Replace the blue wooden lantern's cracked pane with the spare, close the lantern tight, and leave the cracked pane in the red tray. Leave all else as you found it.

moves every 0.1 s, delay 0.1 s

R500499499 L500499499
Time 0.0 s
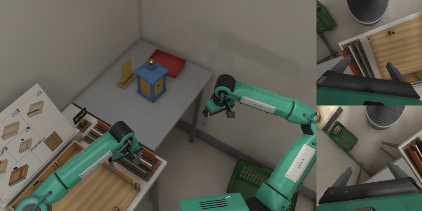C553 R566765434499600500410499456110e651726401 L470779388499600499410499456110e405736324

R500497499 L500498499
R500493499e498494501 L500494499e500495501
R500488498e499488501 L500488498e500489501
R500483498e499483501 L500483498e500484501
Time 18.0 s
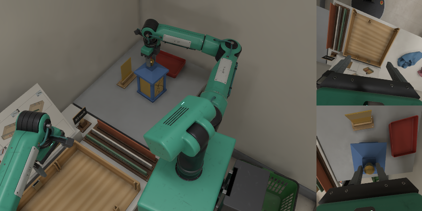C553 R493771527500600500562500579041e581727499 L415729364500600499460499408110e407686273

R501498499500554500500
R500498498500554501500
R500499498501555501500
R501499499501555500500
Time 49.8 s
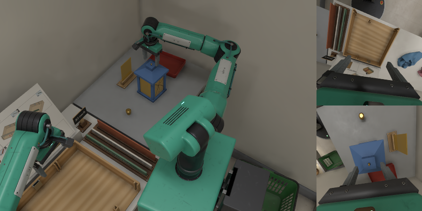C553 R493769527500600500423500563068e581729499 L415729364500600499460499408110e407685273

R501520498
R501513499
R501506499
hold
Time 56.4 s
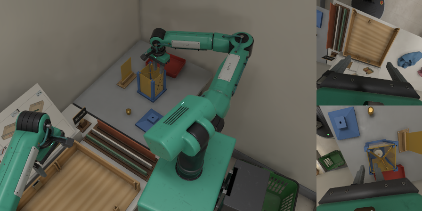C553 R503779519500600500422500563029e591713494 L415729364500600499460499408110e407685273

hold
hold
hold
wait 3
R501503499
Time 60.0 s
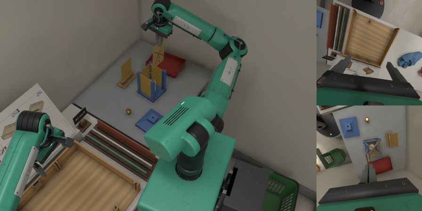C553 R503737526496600503421495561002e585722497 L415728365500600499460499408110e407685273

R503488514502499503500
R503493520503498504500
R504505532505497506500
R506518541506496507500e516486493
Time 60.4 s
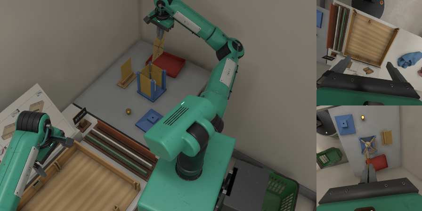C553 R504734534491599506420490559002e583724498 L415729364500600499460499408110e407686273

R507528541506496507500e516487492
R506534539506497507500
R505537537506497507500
R505539535506497507500
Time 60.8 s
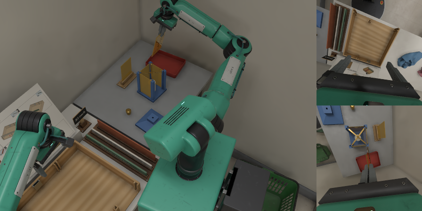C553 R506745551481597512419477553002e590718495 L415728364500600499460499408110e407685273

R505540533505497507500
R506541532504497506500
R506542531504497506500
R505542530504497506500
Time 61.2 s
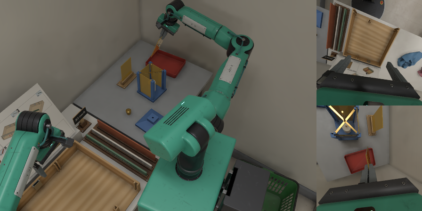C553 R507763567471594517419466548002e591717494 L415729364500600499460499408110e407686273

R504539529504497506500
R504533524504498505500
R503523516503499504500
R502512508
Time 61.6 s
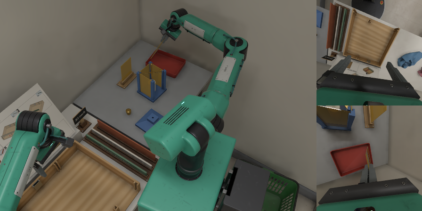C553 R508780580462590520421457543002e588722496 L415729365500600499460499408110e407686273

R501503502501500501500
hold
hold
R501499498
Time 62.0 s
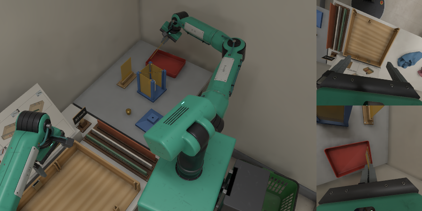C553 R509783583460589522421454542002e587723497 L415729364500600499460499408110e407686273

hold
hold
hold
R499503500
R497510501
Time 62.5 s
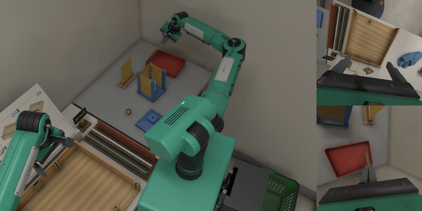C553 R509783583460589522421454542002e587723497 L415729364500600499460499408110e407686273

R496518502
R496521504500501500500
R496518503
R497513501
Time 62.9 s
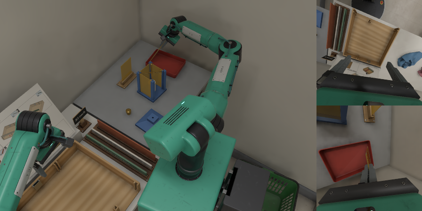C553 R506792584460589521422455543002e584727498 L415729364500600499460499408110e407686273

R499509499
R500507499
R500503499
R500500499500500500538
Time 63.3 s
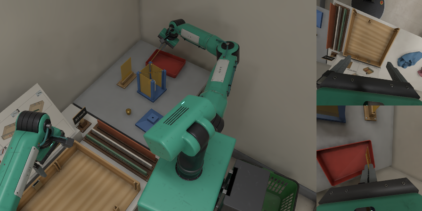C553 R506796585460589522422454542002e582729499 L415729364500600499460499408110e407686273

hold
hold
hold
R501498498
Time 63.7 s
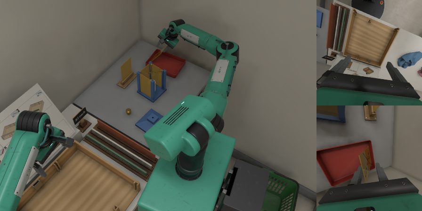C553 R506796585460589522422455542040e581730499 L415729364500600499460499408110e407686273

R503501497
R505506495
R509513493
R512518491
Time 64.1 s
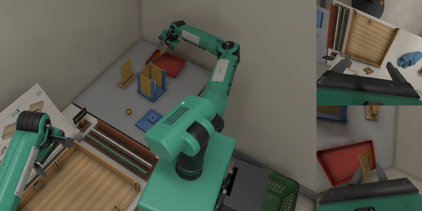C553 R508800584460589522422455543040e583728498 L415729364500600499460499408110e407686273

R514521490
R515522490
R513521491
R511520492
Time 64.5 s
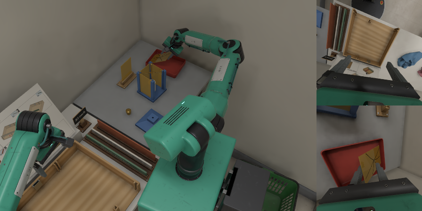C553 R513809581460589522422455543040e585726498 L415728364500600499460499408110e407686273

R508518494
R507515495
R506515495
R506514495
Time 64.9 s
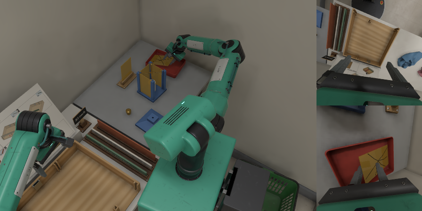C553 R516817579460589522422455543040e585726498 L415729364500600499460499408110e407686273

R505511496
R505508496
R503504497
hold
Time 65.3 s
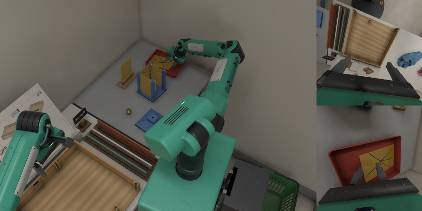C553 R518822578460589522422455543040e585727498 L415729364500600499460499408110e407686273

hold
R502493498
R504488497
R505483496
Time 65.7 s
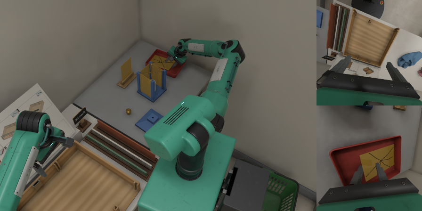C553 R519821577460589522422455543040e585727497 L415729365500600499460499408110e407686273

R504479496
R498469496500500499500
R489462495499500498500
R475465488497501496500
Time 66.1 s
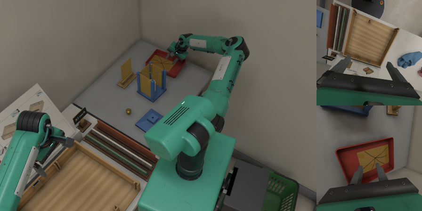C553 R519810576461590522421455543040e588720496 L415728364500600499460499408110e407686273

R463472483496502494500
R456476481495502492500
R455477481495502492500
R455477480496502492500
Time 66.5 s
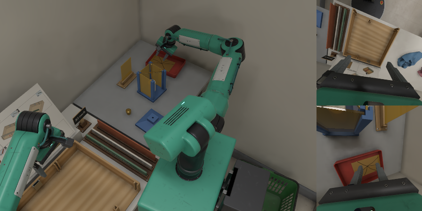C553 R503799569471594516418466547040e586723497 L415729364500600499460499408110e407686273

R455477479496503492500e467536511
R455477479495503492500
R453477479495502492500
R453482478495502492500
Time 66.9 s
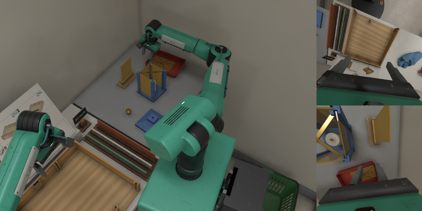C553 R484789560483598511417480552040e573737501 L415728364500600499460499408110e407685273

R453484478494502492500
R455488478494502492500
R457491479495502492500
R468493484497501494500
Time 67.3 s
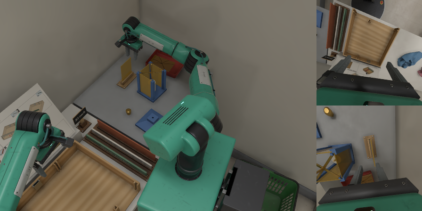C553 R463783550495600503417495556040e548746503 L415729364500600499460499408110e407685273

R480495490498501497500
R492497495
hold
R501499498
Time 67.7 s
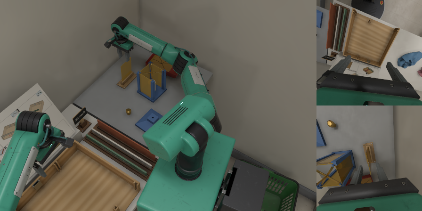C553 R456782547500600500418500557040e535747502 L415729364500600499460499408110e407685273

hold
hold
hold
hold
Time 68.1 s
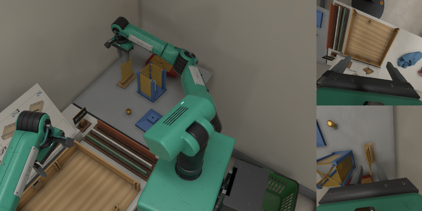C553 R456782547500600500418500557040e535747502 L415729364500600499460499408110e407685273

R501503501500499500500
R502509502500499500490
R502516502500499500500
R501520502500499500494
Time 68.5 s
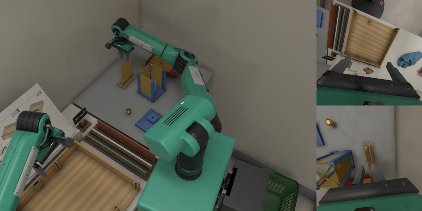C553 R456785548500600500417500556030e535748502 L415729364500600499460499408110e407685273

R501518500
R501511499
R501504498501500500500
hold
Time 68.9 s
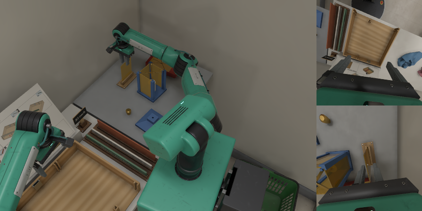C553 R456792549500600500417500556024e536750502 L415729364500600499460499408110e407685273

hold
R500499499
R500499499500500500476
hold
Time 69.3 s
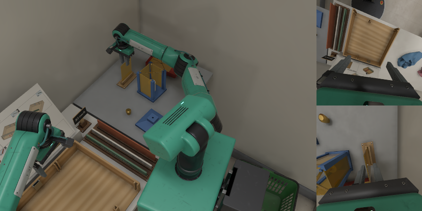C553 R456792549500600500417500555016e536750502 L415729364500600499460499408110e407685273

hold
hold
R501497498
R501492499
R501484499
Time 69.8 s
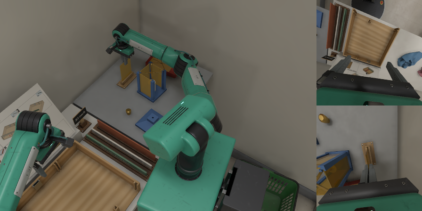C553 R456792548500600500417500555002e536750502 L415729364500600499460499408110e407685273

R501471498
R503460496
R510455491
R517455487501501499500
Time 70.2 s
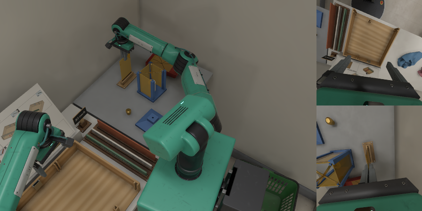C553 R457779548500600500417500555002e537745503 L415729364500600499460499408110e407685273

R523455484
R525456481501502499500e524476504
R526458480501502499500e527472503
R527458480501502499500e525476501
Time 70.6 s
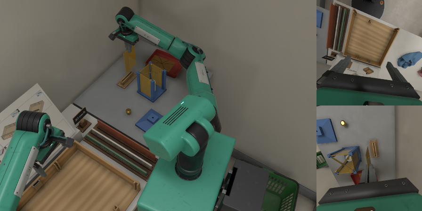C553 R465763542501600502418500557002e545739504 L415729364500600499460499408110e407685273

R526461481e520481500
R524463482501501499500e519480499 Le499501503
R521468483501501499500e518477498 Le499501503
R519475485e516479497
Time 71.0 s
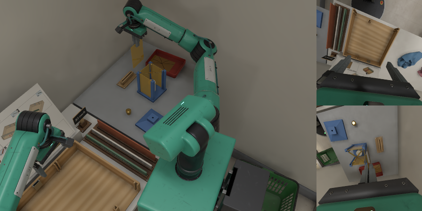C553 R477746534502600504419499558002e556729505 L415728364500600499460499408110e407685273

R518478487500501499500e515479496
R516480488501502499500e514480496
R516483488e514485496
R517487487e516487495
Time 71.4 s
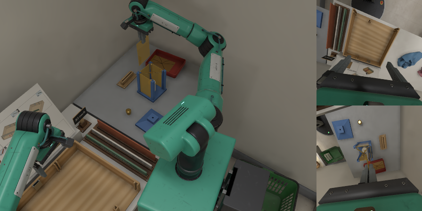C553 R484737529503600505420500560002e564720503 L415729364500600499460499408110e407686273

R517490487501501499500e515488495
R519495487e516495495
R522509484501501499500e520508495
R524523482501502499500
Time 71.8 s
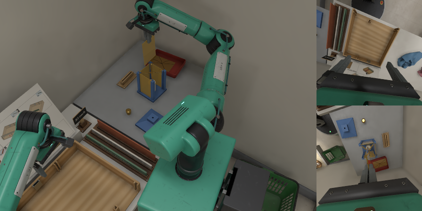C553 R492734524504600506421500561002e572716501 L415729364500600499460499408110e407686273

R521531484
R516531488
R509523492
R504514496
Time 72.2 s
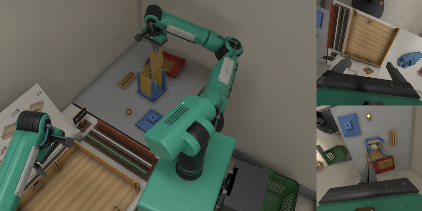C553 R501746518505600507422500562002e583725498 L415728364500600499460499408110e407686273

R501505498
hold
hold
hold
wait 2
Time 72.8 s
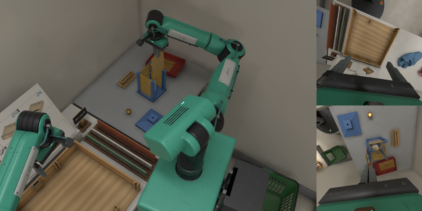C553 R501750518505600507422500562002e584726498 L415729364500600499460499408110e407686273

hold
R500503497501501500500
R500507496
R500507497
R501504498
R501502498
